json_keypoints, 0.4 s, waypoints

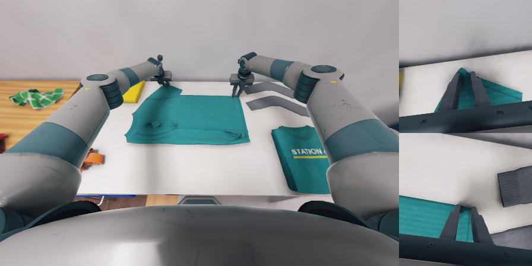R 822 -244 816, 17 0 -98, 0 -100 0, 25. L 935 238 818, 55 0 -84, 0 -100 0, 24. Base. Head 0 57. Camera 124 0 1436, 54 0 -84, 0 -100 0
{"right": {"points": [801.4, -244.1, 934.2, 822.2, -222.0, 816.0, 822.1, -266.7, 816.1]}, "left": {"points": [869.3, 238.1, 918.8, 935.1, 216.1, 818.5, 935.1, 260.0, 818.5]}, "base": [0.0, 0.0, 0.000], "head": [0.001, 1.000]}

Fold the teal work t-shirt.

{"right": {"points": [801.6, -238.6, 930.9, 822.2, -222.0, 812.6, 822.4, -255.7, 812.7]}, "left": {"points": [868.7, 237.7, 913.3, 934.4, 220.6, 812.8, 934.4, 254.8, 812.8]}, "head": [-0.001, 0.999]}
